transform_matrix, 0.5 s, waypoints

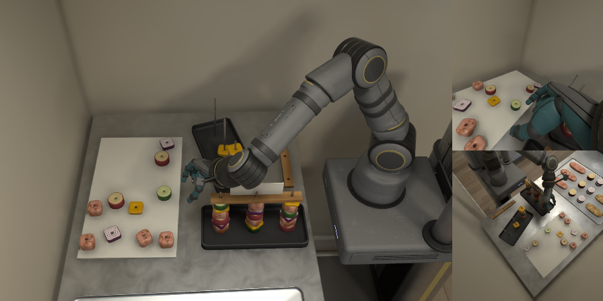R 542 75 137, 48 13 -87, 24 -97 -1, 31, tips 13 9 105, 12 70 105, 6 36 62. Base. Camera 486 774 1055, -3 -66 -75, -100 3 1
matrix: 0.841 0.245 0.483 0.542 0.207 -0.970 0.130 0.075 0.500 -0.010 -0.866 0.137; gripper: 0.031; thumb: 0.013 0.009 0.105; index: 0.012 0.070 0.105; middle: 0.006 0.036 0.062
base: 0.000 0.000 0.000

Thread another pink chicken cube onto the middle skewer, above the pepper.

matrix: 0.862 -0.085 0.499 0.575 -0.073 -0.996 -0.043 0.153 0.501 0.001 -0.865 0.064; thumb: 0.013 0.010 0.104; index: 0.013 0.070 0.105
